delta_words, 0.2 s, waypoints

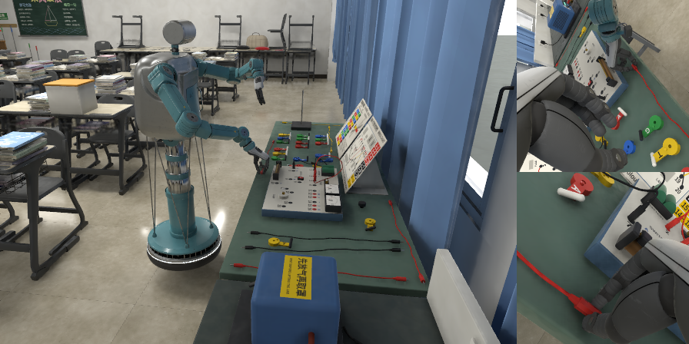R 15 743 1774, -1 100 0, 99 1 -17, 1, tips 14 35 125, 16 58 125, 6 44 68. L 23 463 2138, 29 96 -1, 4 0 100, 24, tips 15 -27 124, 24 -66 125, 7 -67 125. Base. Camera 759, 0 39 92, 100 0 0

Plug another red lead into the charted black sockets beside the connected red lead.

R up 20 near 1 cw 1 close 1t501507498i501495499m500500499 L down 18 near 47 tipaway 1 tipleft 7 close 1t500500500i500500500m500500500 B500499500
